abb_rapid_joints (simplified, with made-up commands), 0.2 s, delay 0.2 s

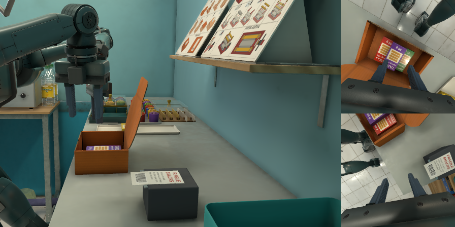R joints 92 48 -71 101 -79 104 -33, 450 -200 213, -1 14 -99, 100 -2 -1, 50. L joints 110 28 -103 110 -75 81 -71, 393 69 142, 0 0 -100, -50 87 0, 50. Torso joints 323. Base. Camera 706 -924 361, -8 98 -19, 100 9 4
T_ROB_R: MoveAbsJ [92.1,48.0,-70.5,101.1,-79.1,103.7,-33.2], v10, fine, tool0;
T_ROB_R: g_MoveTo 50.2;
T_ROB_L: MoveAbsJ [110.1,28.0,-102.9,110.4,-74.6,80.9,-70.8], v10, fine, tool0;
T_ROB_L: g_MoveTo 50.1;
Set_torso [323.1];
Set_base [0.0,0.0,0.0];

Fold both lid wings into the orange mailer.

T_ROB_L: MoveAbsJ [110.1,27.9,-102.9,110.4,-74.6,80.9,-70.8], v20, fine, tool0;
Set_base [0.0,-3.0,1.1];
